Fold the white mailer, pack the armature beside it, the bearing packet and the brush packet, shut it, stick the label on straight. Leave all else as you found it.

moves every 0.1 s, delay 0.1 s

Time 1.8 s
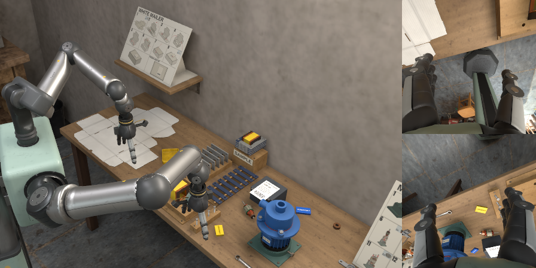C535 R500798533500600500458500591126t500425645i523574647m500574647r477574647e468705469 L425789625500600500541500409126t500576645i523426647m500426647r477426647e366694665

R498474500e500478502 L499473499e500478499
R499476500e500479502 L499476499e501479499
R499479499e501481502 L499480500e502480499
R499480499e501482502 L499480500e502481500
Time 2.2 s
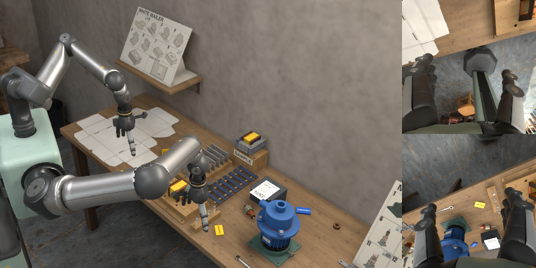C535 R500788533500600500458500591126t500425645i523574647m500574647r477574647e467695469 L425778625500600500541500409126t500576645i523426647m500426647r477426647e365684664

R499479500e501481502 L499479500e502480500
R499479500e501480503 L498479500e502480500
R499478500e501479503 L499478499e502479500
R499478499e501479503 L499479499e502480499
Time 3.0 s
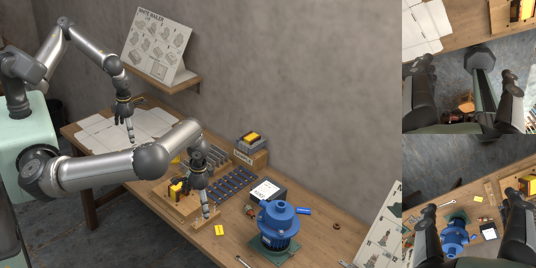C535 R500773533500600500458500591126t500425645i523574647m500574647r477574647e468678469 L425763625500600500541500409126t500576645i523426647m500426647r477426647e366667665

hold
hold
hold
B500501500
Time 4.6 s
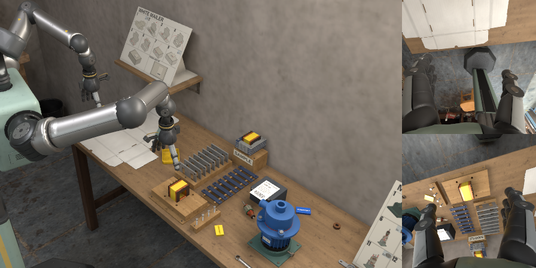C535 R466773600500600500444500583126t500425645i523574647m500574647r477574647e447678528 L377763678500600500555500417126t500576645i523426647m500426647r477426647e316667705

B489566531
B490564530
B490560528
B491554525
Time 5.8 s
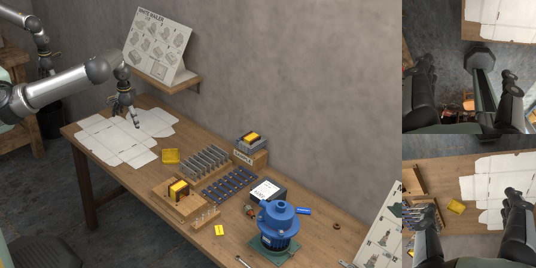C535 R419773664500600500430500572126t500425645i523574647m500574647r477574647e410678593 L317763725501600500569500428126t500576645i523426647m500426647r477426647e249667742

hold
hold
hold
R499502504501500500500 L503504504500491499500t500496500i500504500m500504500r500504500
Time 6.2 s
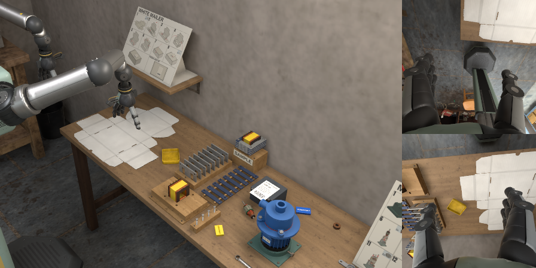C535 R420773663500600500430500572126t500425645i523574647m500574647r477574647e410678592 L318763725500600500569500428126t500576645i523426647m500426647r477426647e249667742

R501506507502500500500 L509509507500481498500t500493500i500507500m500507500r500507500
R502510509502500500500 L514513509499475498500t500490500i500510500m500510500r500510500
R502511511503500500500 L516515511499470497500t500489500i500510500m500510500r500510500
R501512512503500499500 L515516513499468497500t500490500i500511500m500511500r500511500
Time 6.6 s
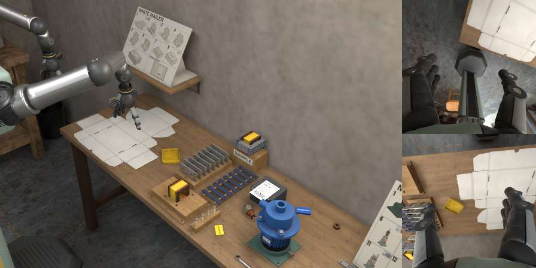C535 R420776667500600503430498572126t500425645i523574647m500574647r477574647e411679594 L323767728503600499588497452115t500568645i523435647m500435647r477435647e251670744

R501511512503500499500 L515516513499467497500t500492500i500511500m500511500r500511500e511512504
R500511513503500500500 L515516512499467497500t500494500i500511500m500511500r500511500e512512504
R501511513504500500500 L516516512498467497500t500494500i500511500m500511500r500511500e511515505
R502512512504500500500 L517516513497466497500t500494500i500511500m500511500r500511500e511516505
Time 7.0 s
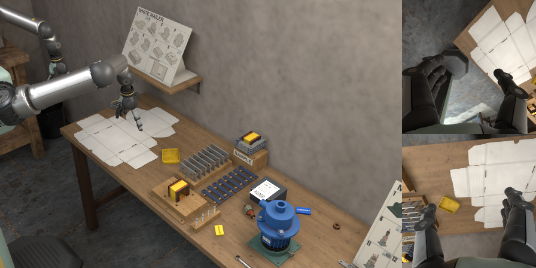C535 R420782673500600507430495572126t500425645i523574647m500574647r477574647e411683598 L330775734507600500600493501093t500559646i523448647m500448647r477448647e255676746

R502512512504500500500 L517516513497466497500t500493499i500511500m500511500r500511500e511516504
R501512513503500499500 L517517513497466497500t500492499i500510500m500510500r500510500e510517504
R501512513503500499500 L516516513497467496500t500491500i500505500m500505500r500505500e509518504
R501512513503500500500 L516516513496467496500t500490500i500503500m500503500r500503500e509519504
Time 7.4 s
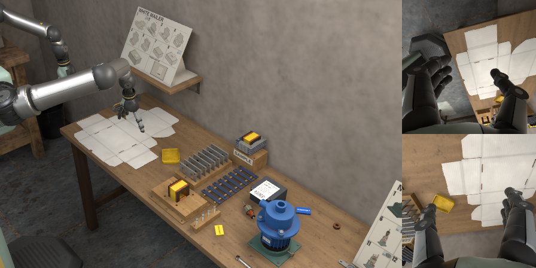C535 R422787679501599512430492571126t500425645i523574647m500574647r477574647e412687601 L338783741512599499586490551074t500551645i523460647m500460647r477460647e260683748

R501511512504500500500 L516516513495467497500t500490500e511518503
R501512512504500499500 L517516513495467497500t500495499i500505499m500505499r500505499e512518502
R502512512503500499500 L517516512495467497500t500502500i500501500m500501500r500501500e512518501
R502512513503500500500 L516517512495467497500t500501500
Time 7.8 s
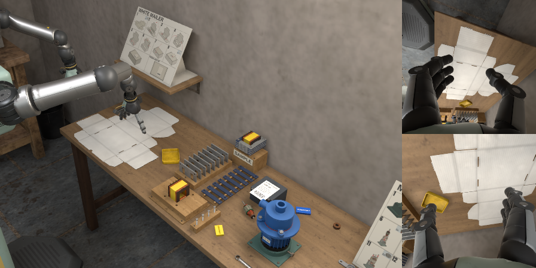C535 R422793686501599517430488571126t500425645i523574647m500574647r477574647e412691604 L346790747517599499549493587062t500543645i523463646m500463646r477463646e263690750

R501511513504500500500 L516516513495467497500t500497500
R501512513504500500500 L516516513494467497500t500490499i500504499m500504499r500504499
R501512512503500499500 L517516512493467497500t500499500i500499500m500499500r500499500
R502512513503500499500 L517516513493467497500t500498500i500499500m500499500r500499500
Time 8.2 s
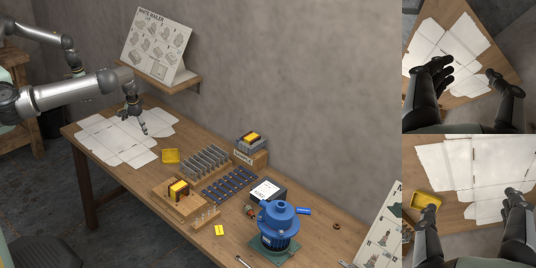C535 R423799692500598522430485570126t500425645i523574647m500574647r477574647e412696607 L354798753521598499501501600058t500540645i523464646m500464646r477464646e268699750

R502511513504500500500 L516516513493468497500
R501511512504500500500 L516516512492468496500
R501511512503500500500 L515515512492469497500e514518496
R500509510502500500500 L513512510494474498500
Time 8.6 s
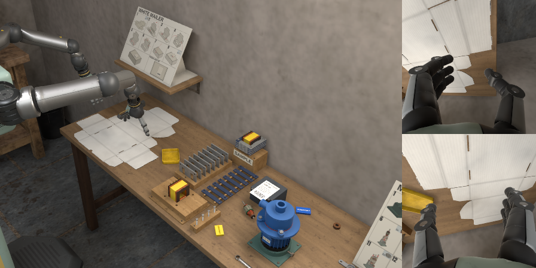C535 R424804698501596526430481569126t500425645i523574647m500574647r477574647e411701611 L362805759526596499453514587060t500540645i523462647m500462647r477462647e272708749

R500507508502500499500 L511510507495479498500
R500504503 L505506503497488498500
R500500500501500500500
hold
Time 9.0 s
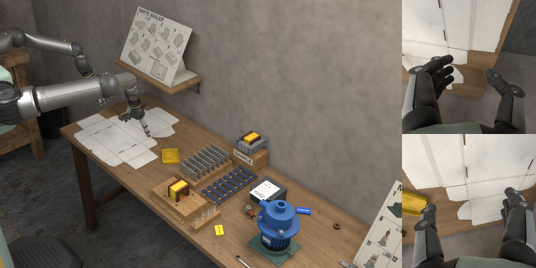C535 R425807701501596528430480569126t500425645i523574647m500574647r477574647e410703614 L366809762529596499433521571060t500540645i523462647m500462647r477462647e276713748

hold
R499499499
hold
R499499499
R498498498 L499498498
hold
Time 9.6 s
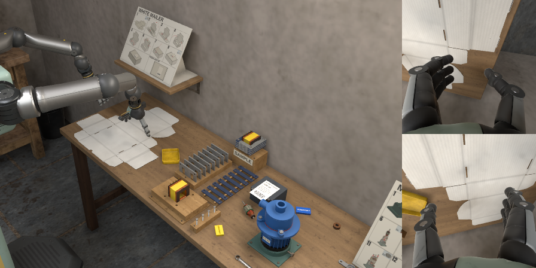C535 R425807701501596529430480569126t500425645i523574647m500574647r477574647e410704613 L366809762529596499433521572060t500540645i523462647m500462647r477462647e275713748

hold
hold
R505511499 L505511499
R510524500 L511524499
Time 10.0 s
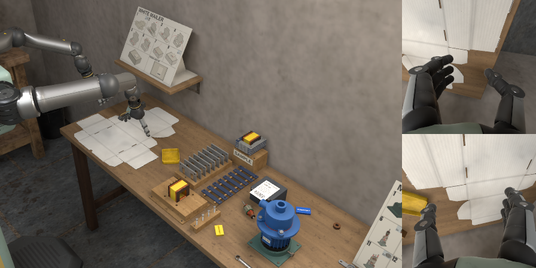C535 R424807701501596529430480569126t500425645i523574647m500574647r477574647e411703613 L366809762529596499434521572060t500540645i523462647m500462647r477462647e275713748

R513534500 L515534498
R514535500e493524516 L516535499
R511532499 L512532498501500500500
R507524499 L508525498501500500500
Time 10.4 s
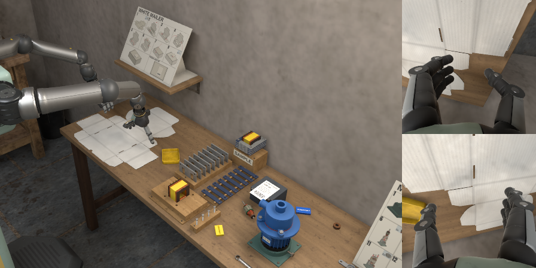C535 R430820701500596528430480569126t500425645i523574647m500574647r477574647e409712618 L372822762529596499433521572060t500540645i523462647m500462647r477462647e284722744

R503518498 L503518498
R500513498 L500513499
R499510499 L499510499
R499507500 L499507500
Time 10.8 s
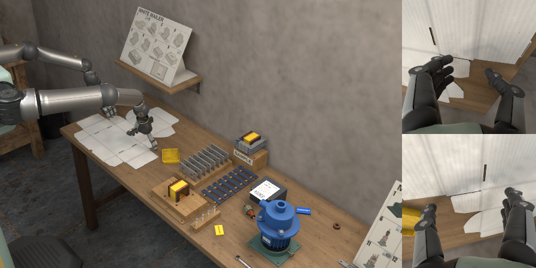C535 R432829701500596529430480569126t500425645i523574647m500574647r477574647e407719620 L374832761528596499433520572060t500540645i523462647m500462647r477462647e290728740

R500503500 L499504499
R499501499
hold
Lt500501501
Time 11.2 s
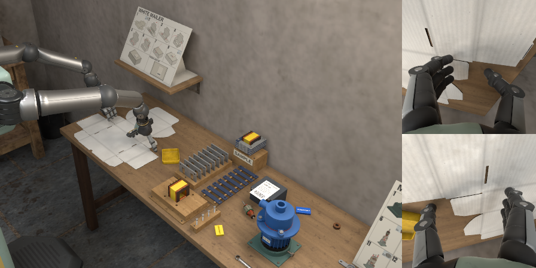C535 R432831701501596529430480569126t500424645i523574647m500574647r477574647e406721621 L374833762528596500433520572059t500539645i523462647m500462647r477462647e290729739

Lt500502501
R499502499
R499504499
R499505499
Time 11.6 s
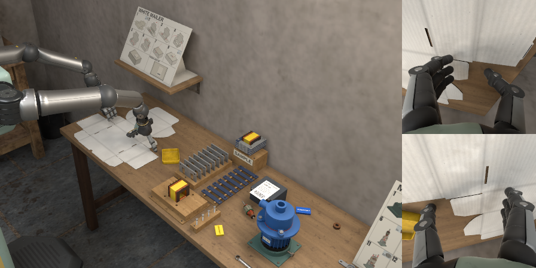C535 R432831702501596528430481569126t500424645i523574647m500574647r477574647e406721622 L374833761528596501433519572059t500539645i523462647m500462647r477462647e291729739

R500506498 Lt500502501
R500506498
Lt500503501
hold
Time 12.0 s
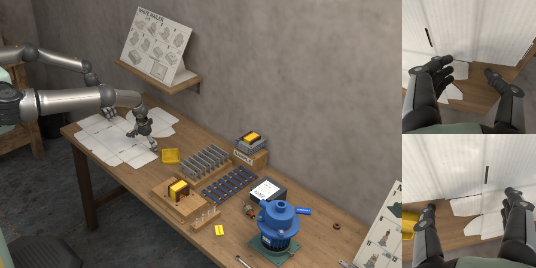C535 R432832702502596528430482569126t500423644i523574647m500574647r477574647e405721623 L374833762528596500433519572059t500539645i523462647m500462647r477462647e291729739

Rt500502501
R500505497 L498503498t500504500
R499502496 L496501496
R496498494t500502501 L493500494
R490498490 L489499489e489496507
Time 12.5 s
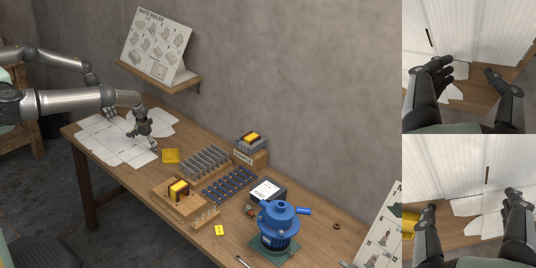C535 R432832702503596527430482569126t500424645i523574647m500574647r477574647e406721622 L374833761528596500433519572060t500539645i523462647m500462647r477462647e290729739

R485498486 L484499484
R480499481 L479500480
R477499478 L476500479t500501500
R476500477e508496481 L475500478
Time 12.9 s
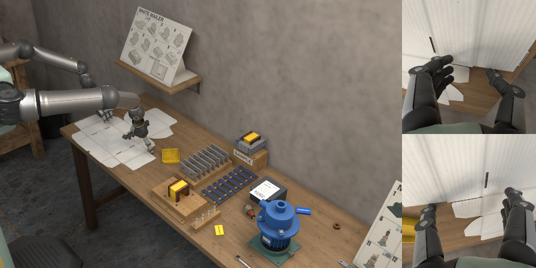C535 R427831696501596528430481569126t500424645i523574647m500574647r477574647e410718615 L369833755529596500434520572062t500542645i523462647m500462647r477462647e282727744

R476500478t500501500e506494482 L476500477t500499500
R477500479e505500481 L477501478
R479500480e505507479 L479501480
R482500483 L481501482t500499500
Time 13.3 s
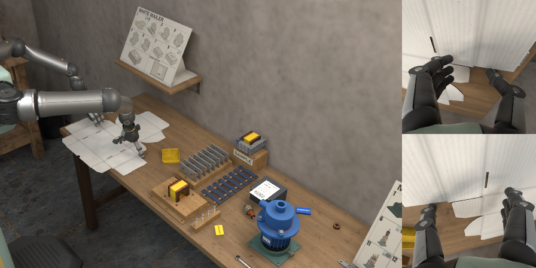C535 R417831687501596529430480569126t500425645i523574647m500574647r477574647e413716605 L359833746529596500433520572062t500541645i523462647m500462647r477462647e272726747

R485500486 L484500485
R488500489 L487500488t500499500
R490499492 L490499491
R491493497499500501500 L495490492501503501500
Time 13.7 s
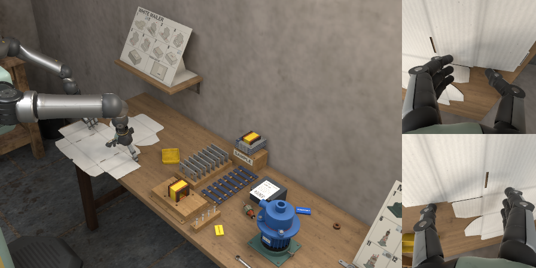C535 R410831680501596529430480569126t500425645i523574647m500574647r477574647e415717599 L352833740529596500434520572061t500540645i523462647m500462647r477462647e266726749

R491487503497500501500t500499500 L499480491502506501500
R485486509493500501500 L499478483505512502500e508484501
R476490512489500500500 L496482474508518503500e514485499
R469496514487500500500 L494489463511523503500e520490496
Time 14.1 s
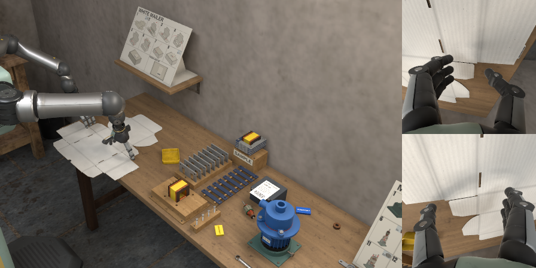C535 R405827681500597523430483570126t500424645i523574647m500574647r477574647e414715602 L351826735527596501441516579060t500540645i523462647m500462647r477462647e266722750

R465502513486500500500 L491496455513528504500e527492493
R471506510488501500500 L490499453514530505500
R479507507492500500500 L491499452514530505500
R488508503496500500500 L491499451514529504500
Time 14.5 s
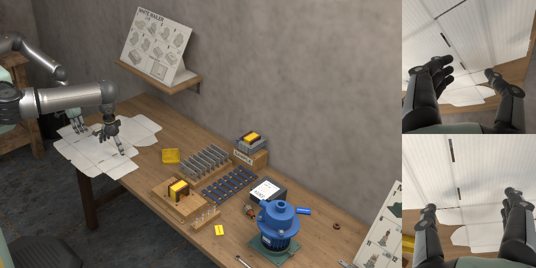C535 R392828686500600504431497572126t500424645i523574647m500574647r477574647e406715622 L347824717524597509477496597060t500540645i523462647m500462647r477462647e276718748

R495508500498500500500 L491499451514530504500
R499509499 L490499452514530505500
R500509499 L490499452514529505500e551500465
R499509499 L491499452514529504500e553499457
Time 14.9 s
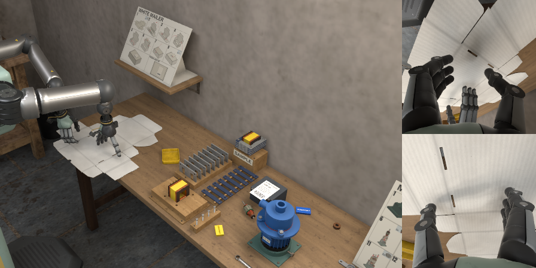C535 R389832687500600500431500572126t500424645i523574647m500574647r477574647e403718627 L343824696524595519522475594060t500540645i523462647m500462647r477462647e294718739

R499508499 L492499456513527504500e553490450
R499507499 L492499461511524504500e547485447
R499508499 L493499470509519503500e536485451
R499508499t500501500e496504505 L496500483505511502500e520491470
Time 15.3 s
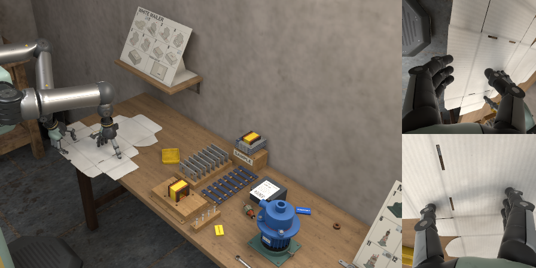C535 R389835687500600501431499572126t500424645i523574646m500574646r477574646e403720627 L340823677528592526559462571060t500540645i523462647m500462647r477462647e317715718

L498500496502503501500
hold
hold
Rt500502501
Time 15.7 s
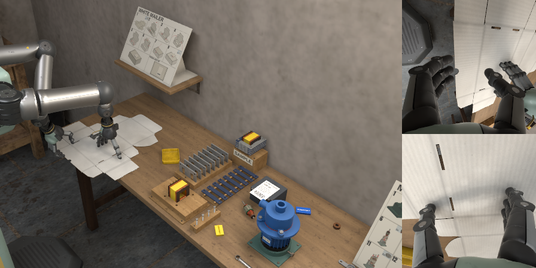C535 R389835687499600501430499572126t500423644i523575646m500575646r477574646e403720627 L339824672529591529566459563060t500540645i523462647m500462647r477462647e323713709

hold
Ri500499501 L500505500500500499500
Rm500499501 L500517500502500497500
Rt500503502r500499501 L501524501503500497500
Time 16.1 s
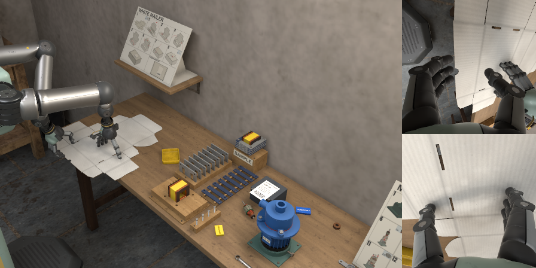C535 R389835687499600501430499572126t500423644i523575646m500574646r477574646e403720627 L339824672529591529566459563060t500540645i523462647m500462647r477462647e323713709

L503526503503500497500
L506520506e493523506
Rm500499500 L508507508e489513517
Rt500503501i500498500 L508494510498500501500
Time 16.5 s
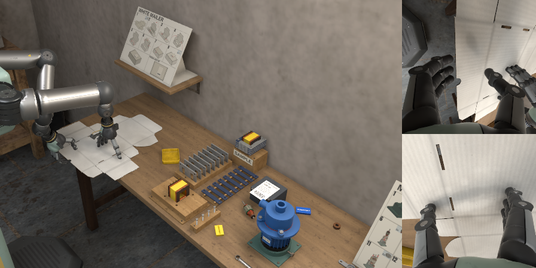C535 R389835687499600501430499572126t500424645i523574647m500574647r477574647e403720627 L341835673533589532564454561060t500540645i523462647m500462647r477462647e323724707

Rr500499500 L508484508495500503500
Rm500499500 L509477509494500506500i500501500m500501500
Rt500504501 L513474512492500508500r500501500
Rr500499500 L518473516492500508500i500504500m500504500
